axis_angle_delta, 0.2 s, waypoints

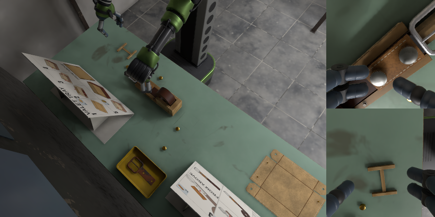R 427 -80 128, -2 0 -100, -100 -2 2, 69, tips 0 -43 145, 12 42 146, -12 42 146. L 503 237 45, 1 2 -100, -71 -71 -3, 27, tips 0 23 129, 12 -22 131, -12 -21 131. Base. Camera 757 661 903, -23 -31 -92, -70 71 -6

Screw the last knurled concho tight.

right position: 0.1 0.0 0.0; gripper: 6.9; thumb: 0.0 0.0 0.0; index: 0.0 0.0 0.0; middle: 0.0 -0.1 0.0
left position: 0.0 0.0 0.0; rotation: -0.01 0.00 1.00 61.5; gripper: 2.8; thumb: 0.0 0.0 0.0; index: 0.0 0.0 0.0; middle: 0.0 0.0 0.0
base: 0.0 0.0 0.0
